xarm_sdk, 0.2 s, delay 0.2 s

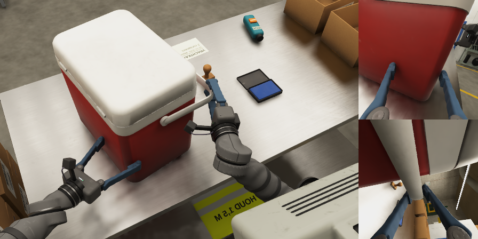R 599 -116 1098, 98 -22 -5, 3 -9 100, 24. L 546 187 993, 55 -82 -17, -83 -55 0, 124. Camera -25 222 1822, 59 -22 -78, -35 -94 0
right.set_servo_cartesian([598.9, -115.7, 1098.4, 92.7, -4.6, 77.3])
right.set_gripper_position(161)
left.set_servo_cartesian([545.9, 187.3, 993.4, -178.6, -80.3, -57.8])
left.set_gripper_position(850)

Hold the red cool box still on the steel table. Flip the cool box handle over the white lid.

right.set_servo_cartesian([598.9, -115.7, 1098.4, 92.7, -4.5, 77.3])
right.set_gripper_position(381)
left.set_servo_cartesian([547.5, 185.0, 992.5, -179.3, -80.1, -57.3])
